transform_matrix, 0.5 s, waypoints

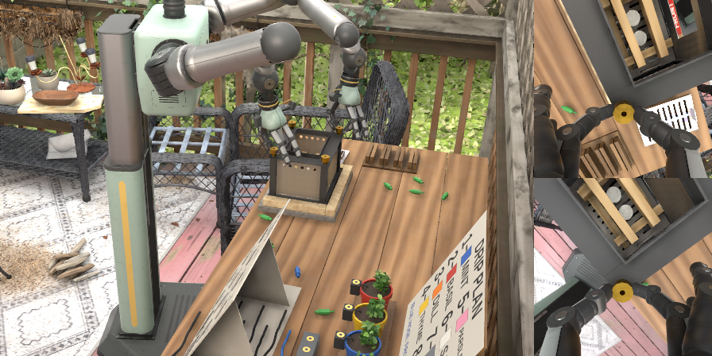R 356 -87 199, 13 10 -99, 67 -74 1, 18, tips 0 -19 144, 23 85 141, 0 17 145, -23 87 140. L 567 88 198, -13 -10 -99, -74 67 3, 18, tips 0 20 144, 23 -89 140, 0 -16 146, -23 -90 139. Base. Camera 383 -1986 1113, -2 88 -47, 100 3 2
right matrix: 0.731 0.670 0.126 0.356 0.663 -0.742 0.097 -0.087 0.158 0.012 -0.987 0.199; gripper: 0.018; thumb: 0.000 -0.019 0.144; index: 0.023 0.085 0.141; middle: 0.000 0.017 0.145; ring: -0.023 0.087 0.140
left matrix: -0.655 -0.744 -0.130 0.567 -0.737 0.667 -0.103 0.088 0.164 0.028 -0.986 0.198; gripper: 0.018; thumb: 0.000 0.020 0.144; index: 0.023 -0.089 0.140; middle: 0.000 -0.016 0.146; ring: -0.023 -0.090 0.139
base: 0.000 0.000 0.000

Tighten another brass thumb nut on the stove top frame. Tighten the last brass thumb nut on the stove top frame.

right matrix: 0.934 -0.339 0.115 0.354 -0.350 -0.932 0.094 -0.087 0.076 -0.128 -0.989 0.199; gripper: 0.004; thumb: 0.000 -0.001 0.136; index: 0.023 0.078 0.145; middle: 0.000 -0.009 0.134; ring: -0.023 0.079 0.145
left matrix: -0.961 0.242 -0.135 0.566 0.256 0.962 -0.100 0.087 0.105 -0.131 -0.986 0.199; gripper: 0.003; thumb: 0.000 0.004 0.138; index: 0.023 -0.082 0.144; middle: 0.000 0.008 0.135; ring: -0.023 -0.083 0.143
